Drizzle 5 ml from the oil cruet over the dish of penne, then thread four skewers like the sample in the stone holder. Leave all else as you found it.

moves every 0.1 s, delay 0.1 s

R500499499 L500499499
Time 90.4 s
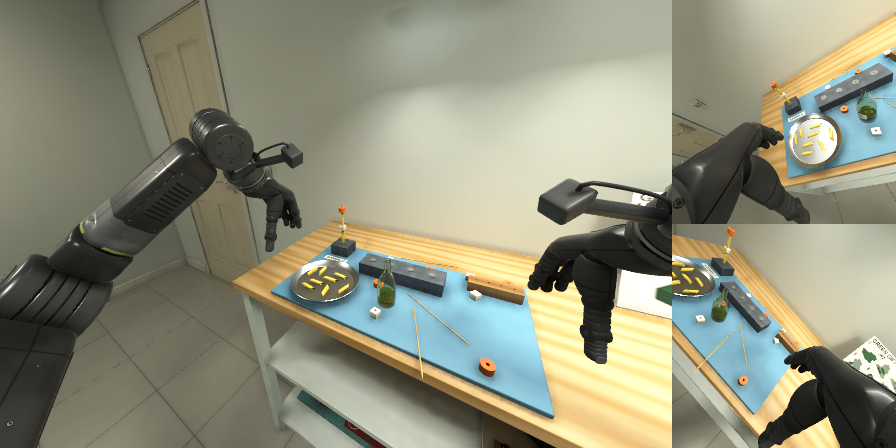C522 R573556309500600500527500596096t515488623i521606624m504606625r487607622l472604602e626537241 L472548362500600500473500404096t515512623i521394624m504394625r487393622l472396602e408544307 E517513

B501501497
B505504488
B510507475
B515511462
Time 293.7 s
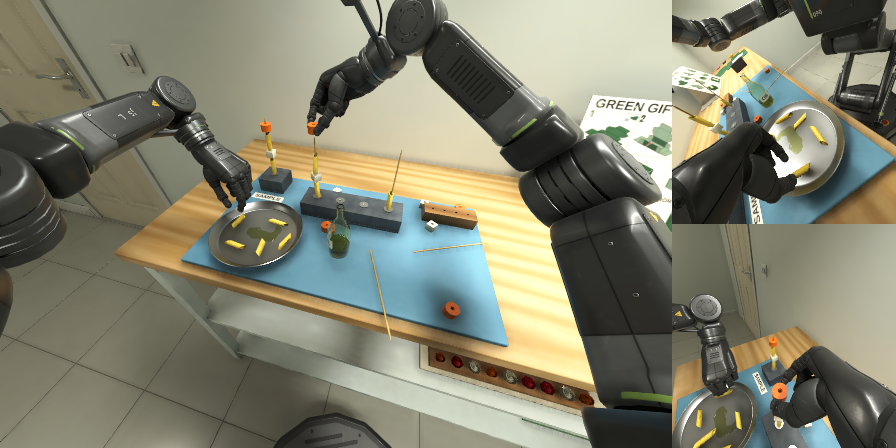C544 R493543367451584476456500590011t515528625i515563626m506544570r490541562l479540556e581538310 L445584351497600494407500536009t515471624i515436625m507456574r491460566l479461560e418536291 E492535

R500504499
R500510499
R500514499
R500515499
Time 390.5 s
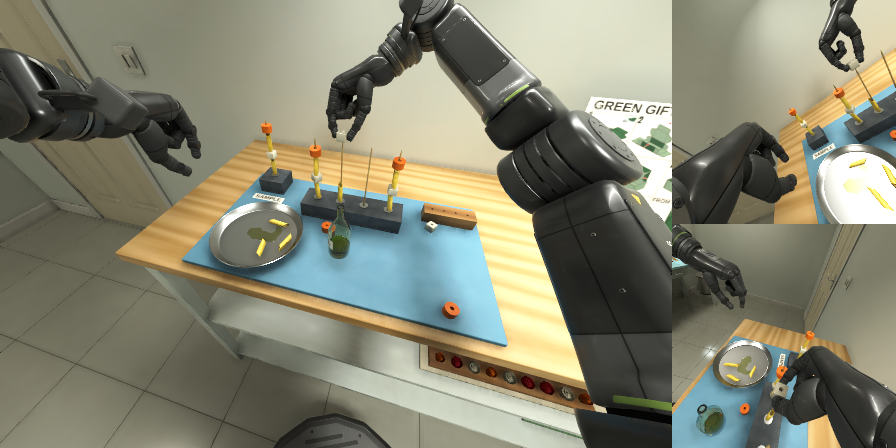C544 R507545364484592463408499538006t515532625i515563625m507544569r490541562l479540556e571532312 L445545333501594534487534407010t515471625i515436626m506456574r490460566l478461559e381514242 E492535

R501517498
R501524498
R501527499
R501529499
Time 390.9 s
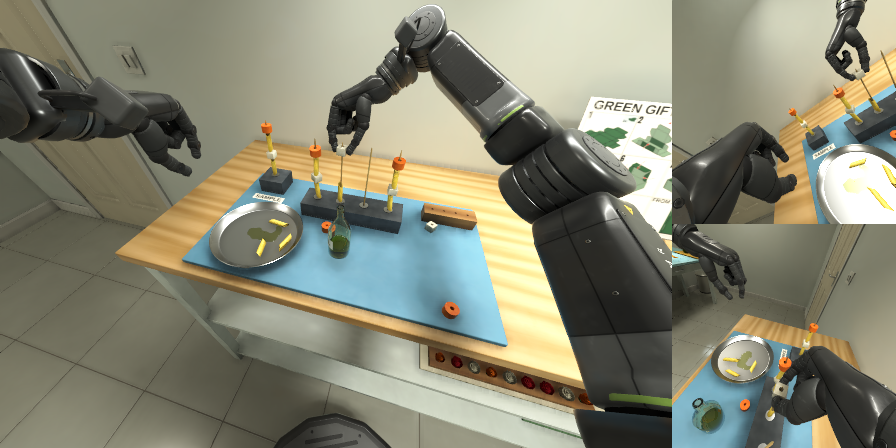C544 R507554364484592463408499538006t515532625i515563625m507544569r490541562l479540556e575537312 L445545333501594534487534407010t515471625i515436626m506456574r490460566l478461559e381514242 E492535

R501528499
R501528498
R501525498e507512500
R501521499
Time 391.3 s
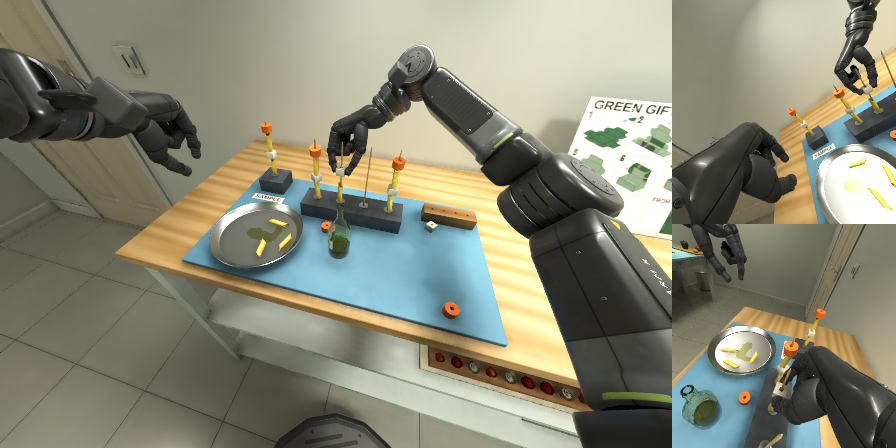C544 R507566363484592463408499538006t515532625i515563625m507544569r490541562l479540556e578545312 L445545333501594534487534407010t515471625i515436626m506456574r490460566l478461559e381514242 E492535

R500512499
hold
R501499499
hold
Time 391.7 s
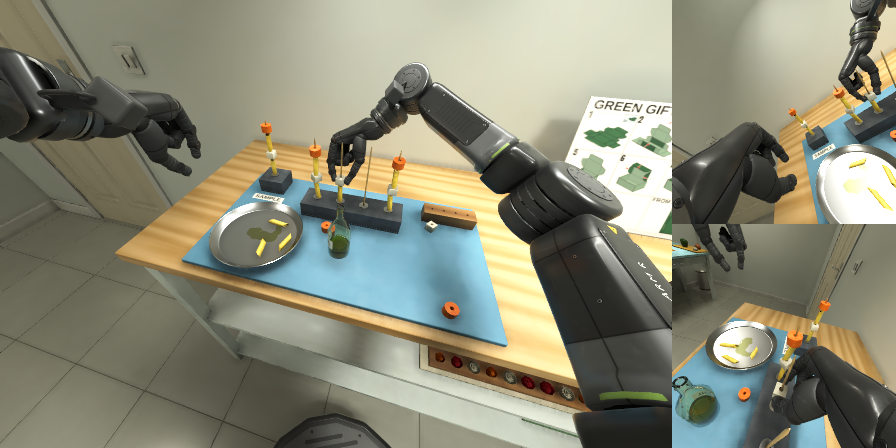C544 R507571363484592463408499538006t515532625i515563625m507544569r490541562l479540556e580548312 L445545333501594534487534407010t515471625i515436626m506456574r490460566l478461559e381514242 E492535

hold
hold
hold
R501499499
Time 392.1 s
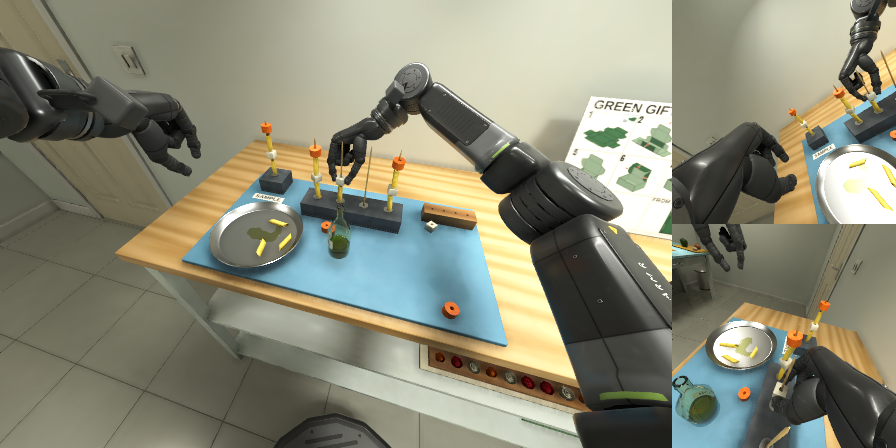C544 R507571363484592463408499538006t515532625i515563625m507544569r490541562l479540556e580548312 L445545333501594534487534407010t515471625i515436626m506456574r490460566l478461559e381514242 E492535

hold
hold
R501498500t500502500i500498500
R501497500t501500500i500499500
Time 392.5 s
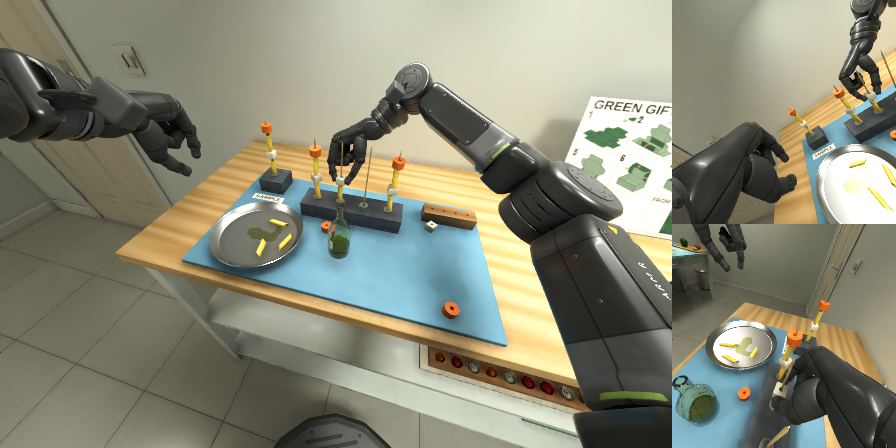C544 R508571363484592463408499538006t515532625i515563625m507544569r490541562l479540556e580548312 L445545333501594534487534407010t515471625i515436626m506456574r490460566l478461559e381514242 E492535

R501497500t500499500i500501500
R501496499t500498500i500502500
R502493501t500498500i500503500
R503488503t500497500i500503500
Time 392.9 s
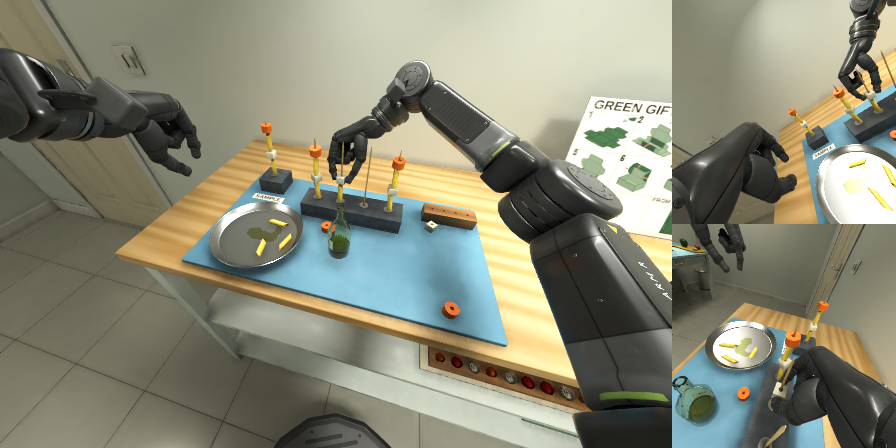C544 R508570364484592463408499538009t515530625i515565626m507544569r490541562l479540556e580547312 L445545333501594534487534407010t515471625i515436626m506456574r490460566l478461559e381514242 E492535

R504479506501501500500t500496500i500503500m500500502r500500502l500500501
R506469509502501500500m500499503l500500502
R509458511505504501500m500499503r500499503l500499503
R511452511509506502500m499500502r500500502
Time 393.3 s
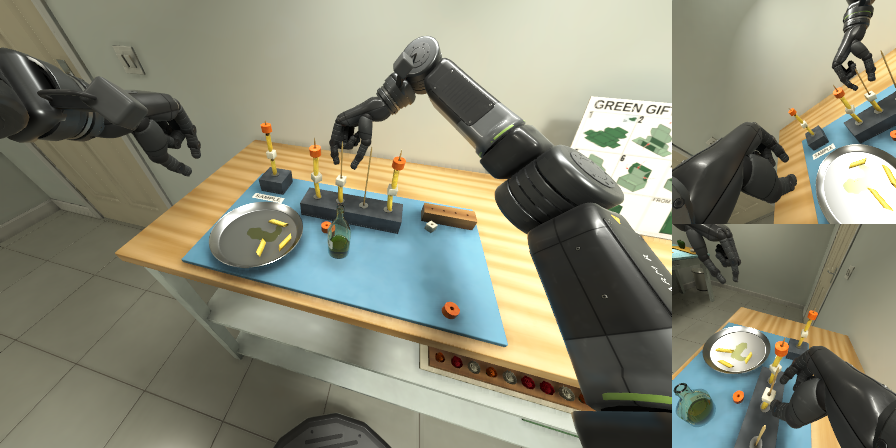C544 R510560368483592465408498540014t515526625i515568626m507543572r490541564l479540557e576543313 L445545333501594534487534407010t515471625i515436626m506456574r490460566l478461559e381514242 E492535

R512448510511508503500m499500502r500500502e506472493
R512446510511509503500r500500501l500500501
R506445505511508503500
R497448497510507501500
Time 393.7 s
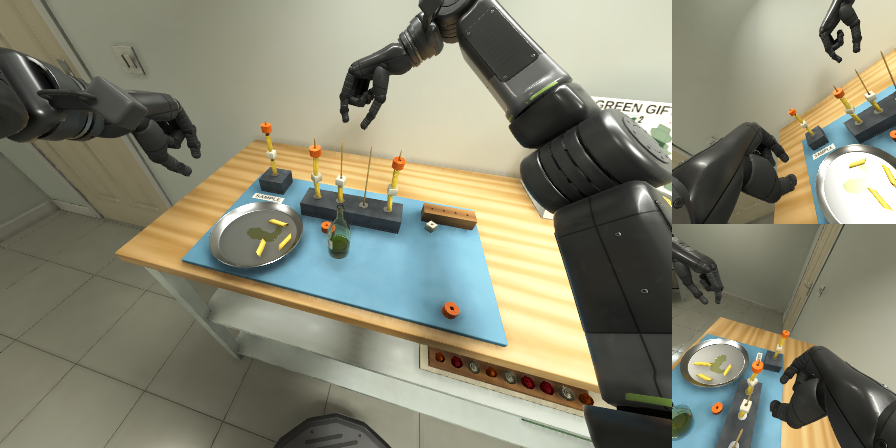C544 R514538373476595482414488549015t515526625i515568626m506543574r490541566l479539559e577531310 L445545333501594534486534407010t515471625i515436626m506456574r490460566l478461559e381514242 E492535

R484455484506505498500
R472465473502503495500
R464478466499500494500
R462488463497499493500e484484496
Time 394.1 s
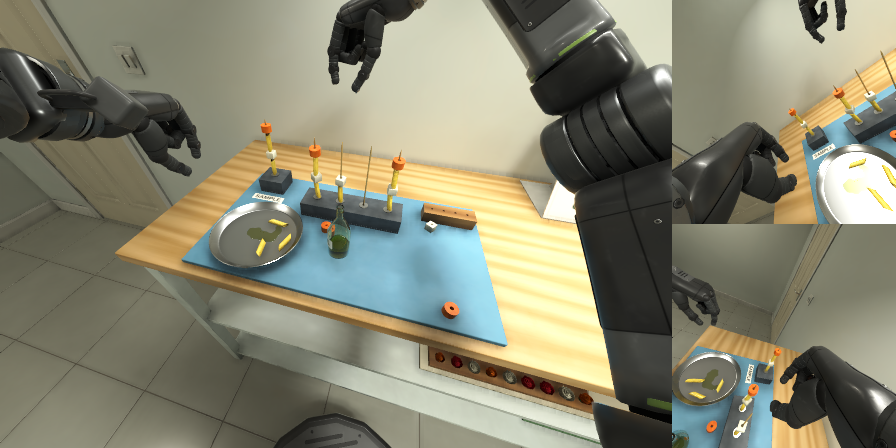C544 R506522366479597490416487553015t515526625i515568626m506543574r490541566l479539560e575521307 L445545333501594534486534407010t515471625i515436626m506456574r490460566l478461559e381514242 E492535

R460495461495498493500e481484496
R461499461495498493500
R462508462496498493500
R465517464497498493500
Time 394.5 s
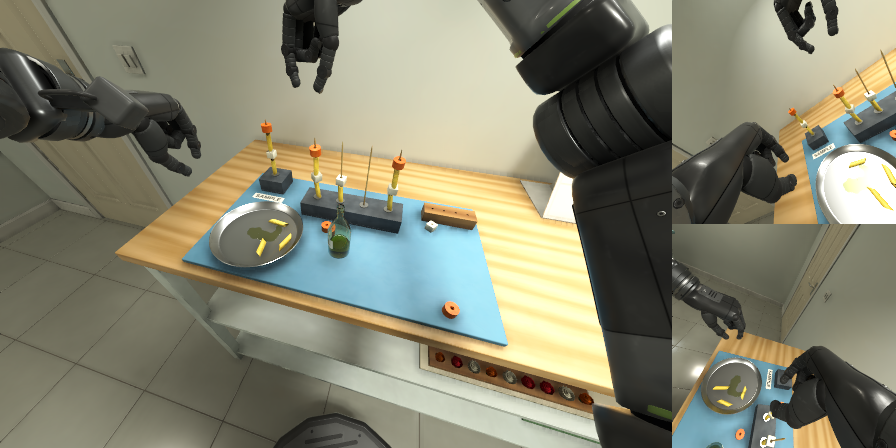C544 R490520350489598484414499552015t515526625i515568626m506543574r490541566l479539560e568515306 L445545333501594534487534407010t515471625i515436626m506456574r490460566l478461559e381514242 E492535

R472530470499498495500
R479541476501499497500
R488548484502499498500e512518507
R493552489503500499500e515518506
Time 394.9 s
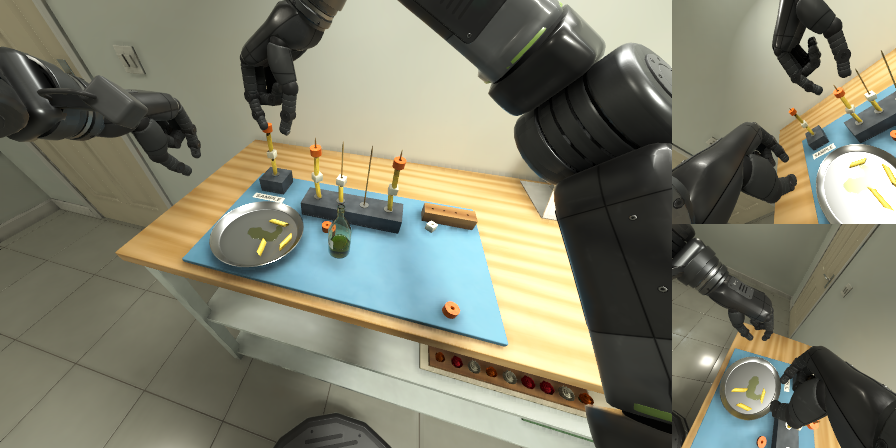C544 R479535339497599483413506550015t515526625i515568626m506543574r490541566l479539560e566518307 L445545334501594534487534407010t515471625i515436626m506456574r490460566l478461559e382514242 E492535

R497552492503500500500
R498554493504500500500
R498554494504499500500
R498553494504499500500e510523505
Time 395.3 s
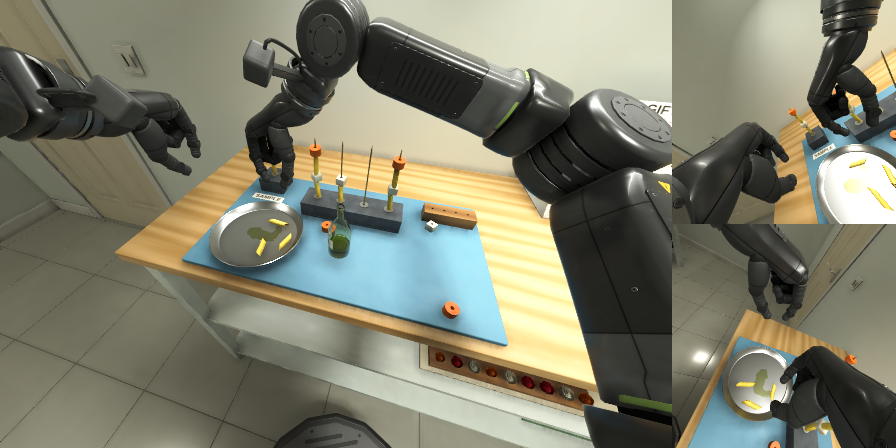C544 R477557336498599488413504550015t515526625i515568626m506543574r490541566l479539560e572527310 L445545333501594534487534407010t515471625i515436626m506456574r490460566l478461559e381514242 E492535

R499551495504500501500e508521504
R499547495504500501500e507519503
R500536496e504514502
R500527497502500500500e501511502
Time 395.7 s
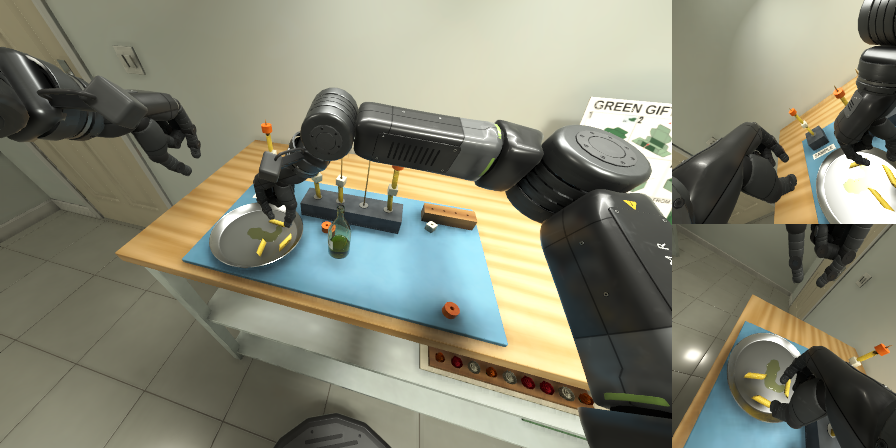C544 R476579334497600493413501549015t515526625i515568626m506543574r490541566l479539560e576536312 L445545334501594534487534407010t515471625i515436626m506456574r490460566l478461559e381514242 E492535

R500513498
hold
R501499499
hold
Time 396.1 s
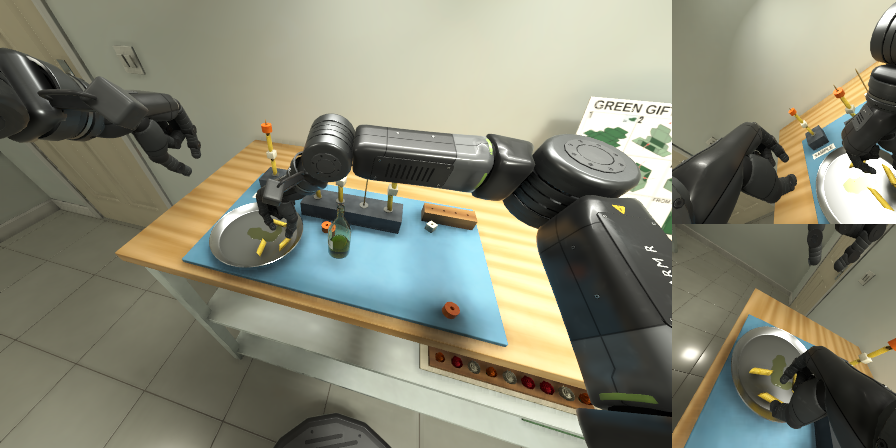C544 R476584334497600495413500549015t515526625i515568626m506543574r490541566l479539560e576539312 L445545334501594534487534407010t515471625i515436626m506456574r490460566l478461559e381514242 E492535

hold
R501505499t500502499i500498499
R501512499t500512497i501488497m500500499r500500499l500500499
R501517498t500503500i500497500m500500501r499500500l501500500
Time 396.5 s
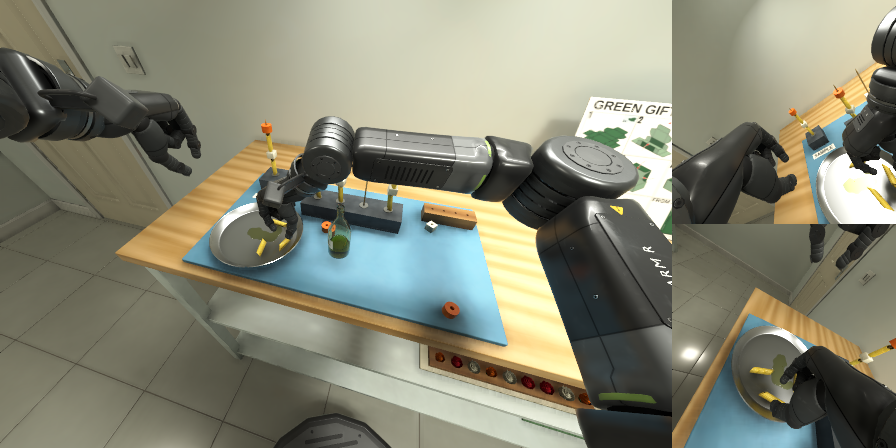C544 R476586334497600495413500549013t515527624i516567625m506543574r490541566l479539560e576539312 L445545334501594534487534407010t515471625i515436626m506456574r490460566l478461559e381514242 E492535

R500517498t500507499i500494499m500501500
R500515498t502519493i503483493m500501498r500500498l500500498
R501512498t500502499i500497499m500501500r501500500l500499500
R501507498t499493502i498507502m500500501r500500501l500500501
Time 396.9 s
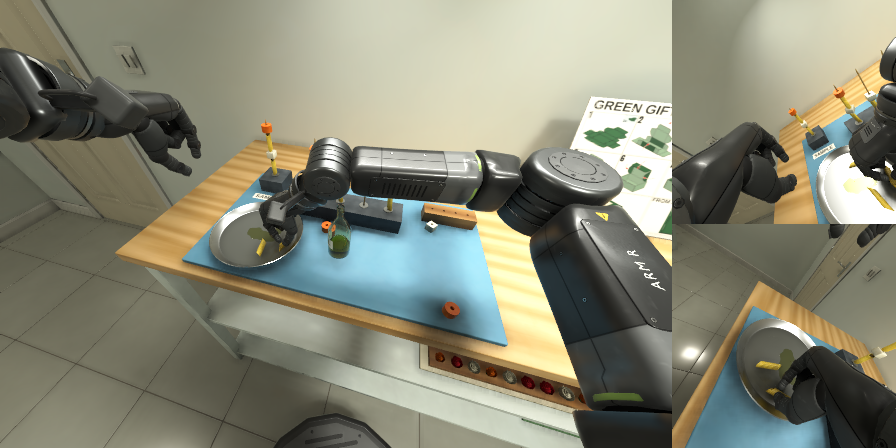C544 R475593333497600495413500549000t516541621i517553622m506544572r490540565l479539558e576543313 L445545334501594534487534407010t515471625i515436626m506456574r490460566l478461559e381514242 E492535

Rt499487504i498512504
Rt499489503i498509503
Rt500493502
Rt500494501i499506501
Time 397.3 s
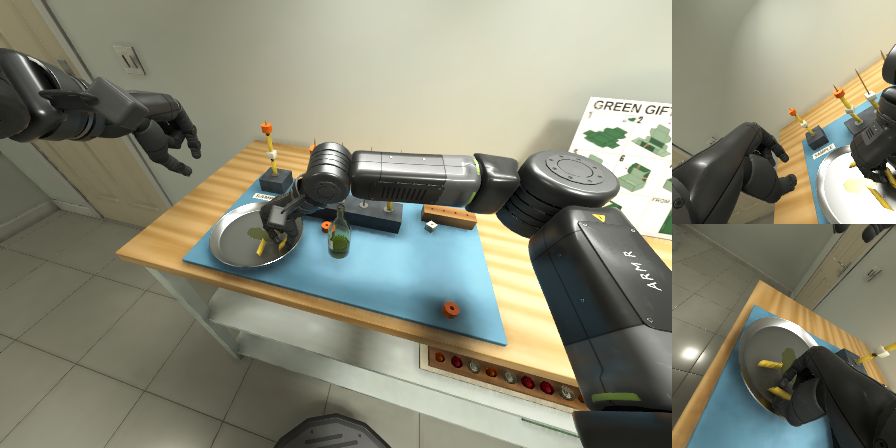C544 R475594333497600495413500549007t515531624i515562625m506544574r490540566l479539560e576544313 L445545334501594534487534407010t515471625i515436626m506456574r490460566l478461559e381514242 E492535

Rt500505500i500497500
Ri501495500
Rt500506500
Rt500505500i501494500
